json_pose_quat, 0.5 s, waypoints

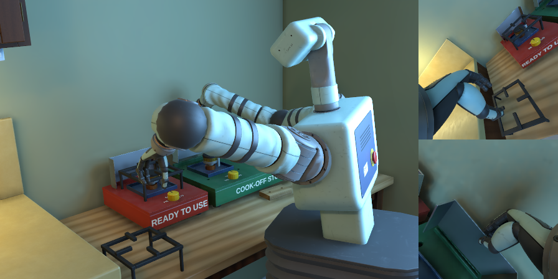R 694 -417 208, 12 1 -99, 96 -25 11, 0, tips 14 29 103, 19 38 104, 5 37 103. L 441 222 263, 0 0 -100, -99 17 0, 50, tips 13 -8 104, 20 -71 105, 6 -71 106. Base. Camera -240 1209 724, 44 -85 -28, -89 -45 -4
{"right": {"position": [0.694, -0.417, 0.208], "rotation": [0.033, 0.789, 0.611, 0.047], "gripper": 0.000, "thumb": [0.014, 0.029, 0.103], "index": [0.019, 0.038, 0.104], "middle": [0.005, 0.037, 0.103]}, "left": {"position": [0.441, 0.222, 0.263], "rotation": [0.001, -0.643, 0.766, 0.000], "gripper": 0.050, "thumb": [0.013, -0.008, 0.104], "index": [0.020, -0.071, 0.105], "middle": [0.006, -0.071, 0.106]}, "base": [0.000, 0.000, 0.000]}

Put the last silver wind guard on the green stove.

{"right": {"position": [0.696, -0.415, 0.188], "rotation": [0.025, 0.793, 0.608, 0.033], "thumb": [0.016, 0.066, 0.078], "index": [0.012, 0.017, 0.089], "middle": [0.003, 0.022, 0.090]}, "left": {"position": [0.440, 0.222, 0.263], "rotation": [0.000, -0.643, 0.766, 0.000], "thumb": [0.013, -0.008, 0.105], "middle": [0.006, -0.071, 0.105]}}
